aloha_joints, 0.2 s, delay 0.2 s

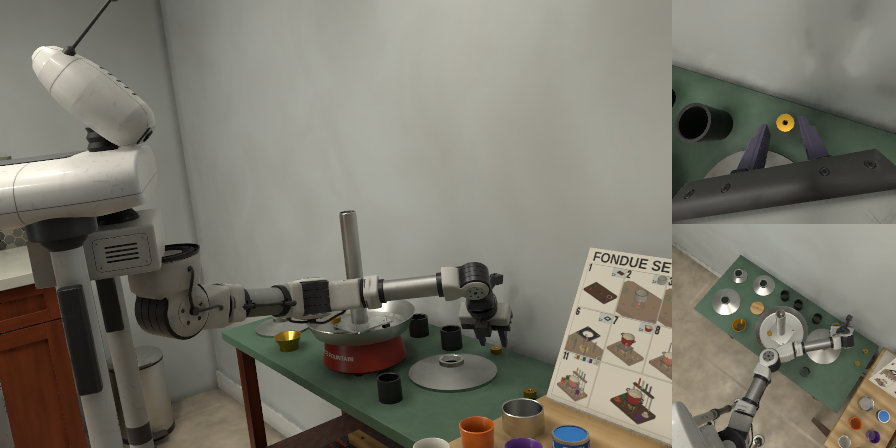R joints -42 74 79 67 141 85 -76, 942 200 39, 34 44 -83, 80 -61 0, 41. Torso joints 564. Base. Camera 344 -1229 652, 17 97 -19, 97 -19 -11
[-0.736, 1.299, 1.382, 1.161, 2.464, 1.477, -1.320, 0.37, 0.564, 0.000, 0.000, 0.000]

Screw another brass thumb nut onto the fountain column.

[-0.714, 1.284, 1.389, 1.087, 2.471, 1.420, -1.300, 0.10, 0.564, 0.000, 0.000, 0.000]
